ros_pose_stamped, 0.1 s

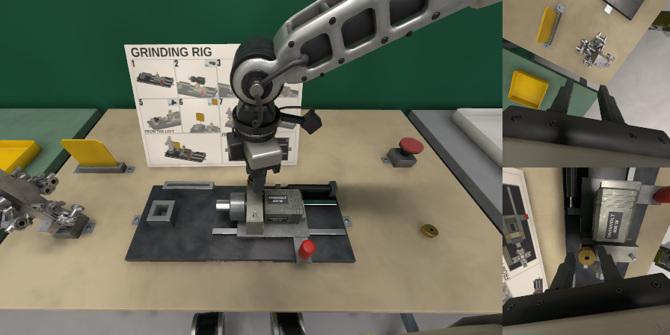R 359 -37 119, 0 0 -100, -98 -19 0, 38. L 359 410 299, 0 0 -100, -98 -18 0, 40. Base. Head -5 50. Camera 117 -7 439, 64 -6 -77, -9 -100 0
right_pose: {position: {x: 0.3592, y: -0.0366, z: 0.1187}, orientation: {x: -0.770, y: 0.637, z: 0.001, w: 0.002}}
right_gripper: {position: 0.0377}
left_pose: {position: {x: 0.3593, y: 0.4100, z: 0.2988}, orientation: {x: 0.767, y: -0.642, z: 0.001, w: 0.002}}
left_gripper: {position: 0.0402}
base: {forward: 0.0000, left: 0.0000, turn_left: 0.000}
head: {pan: -0.093, tilt: 0.872}

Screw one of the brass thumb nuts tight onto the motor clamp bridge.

right_pose: {position: {x: 0.3588, y: -0.0365, z: 0.1181}, orientation: {x: -0.809, y: 0.587, z: 0.001, w: 0.001}}
head: {pan: -0.090, tilt: 0.872}
